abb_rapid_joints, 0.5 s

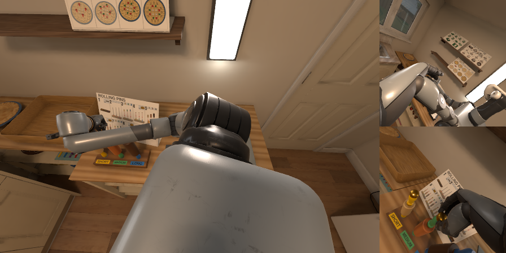R joints 22 33 -31 102 4 -101 87, 581 -270 298, 0 2 -100, 59 -81 -2, 18, tips 17 29 123, 25 65 124, 6 63 124, -14 43 56. L joints 17 60 68 114 -38 102 -105, 169 294 835, -27 -93 -24, -96 28 -1, 96, tips 17 13 122, 29 -106 123, 6 -107 125, -18 -107 121. Torso joints 870. Base. Head -71 54. Camera 73 -69 835, 19 -56 -81, -95 -32 0
T_ROB_R: MoveAbsJ [21.9,33.3,-31.0,102.3,3.9,-100.5,86.8], vmax, fine, tool0;
T_ROB_R: g_MoveTo 18.3;
T_ROB_R: Set_thumb [17.0,29.2,122.6];
T_ROB_R: Set_index [25.1,64.5,124.2];
T_ROB_R: Set_middle [5.6,63.4,124.0];
T_ROB_R: Set_ring [-13.5,42.6,56.3];
T_ROB_L: MoveAbsJ [16.5,59.9,67.8,113.9,-38.4,102.1,-104.6], vmax, fine, tool0;
T_ROB_L: g_MoveTo 96.0;
T_ROB_L: Set_thumb [16.9,12.7,121.9];
T_ROB_L: Set_index [29.1,-106.0,123.5];
T_ROB_L: Set_middle [5.6,-106.9,124.6];
T_ROB_L: Set_ring [-18.0,-107.0,121.0];
Set_torso [869.6];
Set_base [0.0,0.0,0.0];
Set_head [-71.4,54.0];

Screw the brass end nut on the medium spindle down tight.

T_ROB_R: MoveAbsJ [27.4,26.2,-30.8,93.3,0.4,-112.8,101.6], vmax, fine, tool0;
T_ROB_R: g_MoveTo 3.1;
T_ROB_R: Set_thumb [19.7,49.1,115.7];
T_ROB_R: Set_index [24.1,54.0,121.1];
T_ROB_R: Set_middle [5.6,53.3,119.9];
T_ROB_R: Set_ring [-13.4,42.2,57.0];
T_ROB_L: MoveAbsJ [16.5,59.9,67.8,113.9,-38.4,102.0,-104.6], vmax, fine, tool0;
T_ROB_L: Set_thumb [16.8,12.6,122.0];
Set_head [-71.3,53.9];
